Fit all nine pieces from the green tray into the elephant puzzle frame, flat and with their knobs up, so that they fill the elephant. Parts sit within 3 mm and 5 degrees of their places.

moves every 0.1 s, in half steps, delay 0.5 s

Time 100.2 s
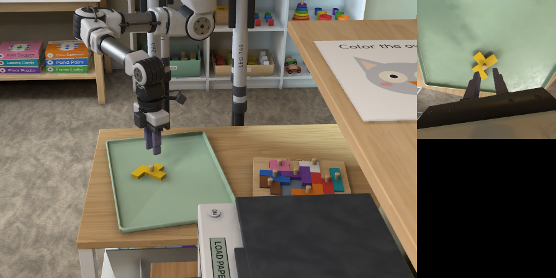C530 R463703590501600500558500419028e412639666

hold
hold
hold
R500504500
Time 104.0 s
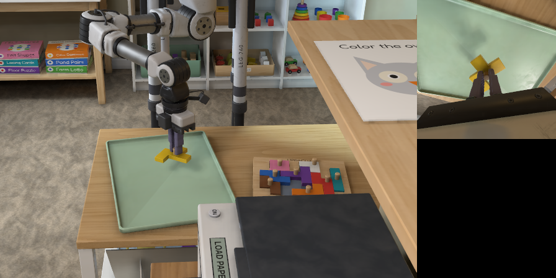C530 R487701586500600500567500426011e424638649

R620500479498482500500
R622500479500482500500
R622500477500484498500
R620500477500484498500
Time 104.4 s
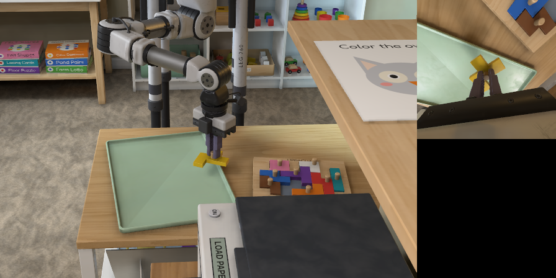C530 R512701582500600501576501435011e441639635

R608500480498484500500
R595500483498486500500
R565506488498492499500
R537512493500496498500
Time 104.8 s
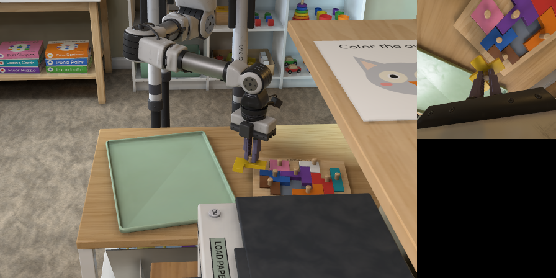C530 R537701577500600501583501445011e462640624

R515520494
R506526499500498500500
R500522500
R500512500
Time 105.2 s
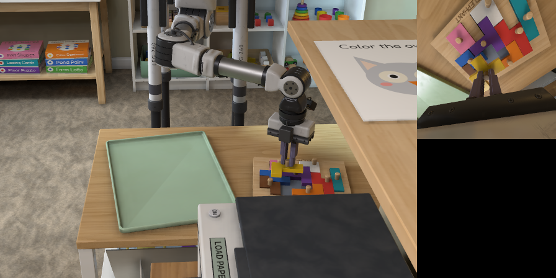C530 R559701574500600501589500454011e481641620

hold
hold
hold
hold
